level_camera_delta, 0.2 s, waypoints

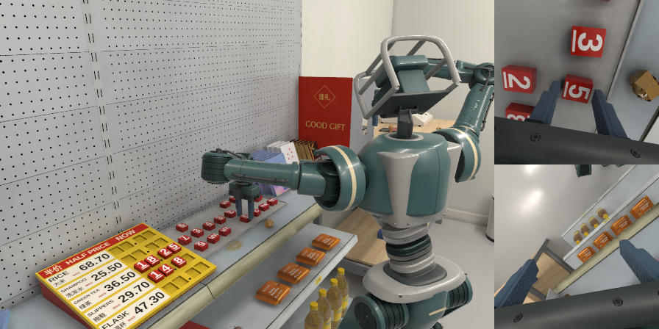R 522 299 1431, 0 100 0, -93 0 -38, 110. L -29 608 1306, 0 100 1, 78 1 -63, 44. Base. Camera 1561, -1 30 95, 100 4 0

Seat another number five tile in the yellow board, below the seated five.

R500499500 L500505499500500500481 B500500500
